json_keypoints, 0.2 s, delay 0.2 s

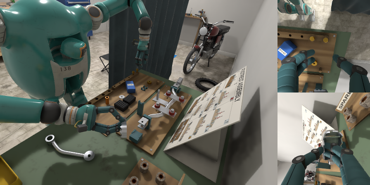R 531 -108 950, 79 60 -16, 10 -38 -92, 0, tips 0 -7 144, 12 6 146, -12 6 146. L 313 377 944, 6 -3 -100, -4 100 -3, 46, tips 0 32 145, 12 -31 146, -12 -31 146. Base. Camera 762 -406 1346, -41 71 -57, 83 55 9
{"right": {"points": [436.4, -179.8, 969.2, 529.8, -104.5, 959.4, 531.8, -112.0, 941.0], "thumb": [0.0, -7.1, 143.6], "index": [11.5, 6.2, 145.7], "middle": [-11.5, 5.8, 145.9]}, "left": {"points": [306.6, 380.4, 1063.5, 312.0, 410.3, 942.8, 314.4, 344.6, 944.6], "thumb": [0.0, 32.0, 145.1], "index": [11.5, -31.2, 146.3], "middle": [-11.5, -30.6, 146.3]}, "base": [0.0, 0.0, 0.000]}

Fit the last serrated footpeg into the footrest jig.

{"right": {"points": [437.9, -158.1, 957.1, 551.2, -117.5, 956.1, 550.6, -121.1, 936.4], "thumb": [0.0, 24.0, 122.6], "index": [11.5, -20.3, 129.2], "middle": [-11.5, -24.2, 127.0]}, "left": {"points": [283.5, 377.3, 1062.0, 284.7, 410.2, 941.9, 285.3, 344.3, 942.0], "thumb": [0.0, 32.1, 145.0], "index": [11.5, -31.2, 146.2]}, "base": [0.0, -0.1, 0.000]}
